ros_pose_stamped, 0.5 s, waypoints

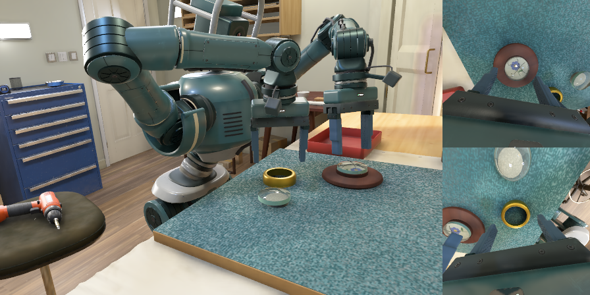R 334 -172 81, -6 8 -100, -82 -58 0, 86. L 453 -71 93, 12 -11 -99, -40 -92 6, 76. Base. Camera 671 -759 314, -62 73 -30, 77 63 -6
right_pose: {position: {x: 0.3342, y: -0.1721, z: 0.0813}, orientation: {x: -0.887, y: 0.459, z: 0.044, w: 0.021}}
right_gripper: {position: 0.0857}
left_pose: {position: {x: 0.4525, y: -0.0706, z: 0.0928}, orientation: {x: 0.976, y: -0.201, z: 0.069, w: 0.042}}
left_gripper: {position: 0.0760}
base: {forward: 0.0000, left: 0.0000, turn_left: 0.000}

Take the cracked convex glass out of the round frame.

right_pose: {position: {x: 0.3339, y: -0.1716, z: 0.0869}, orientation: {x: -0.888, y: 0.460, z: 0.004, w: -0.004}}
left_pose: {position: {x: 0.4571, y: -0.0799, z: 0.0931}, orientation: {x: 0.992, y: -0.129, z: 0.000, w: 0.003}}
base: {forward: -0.0002, left: 0.0001, turn_left: 0.000}
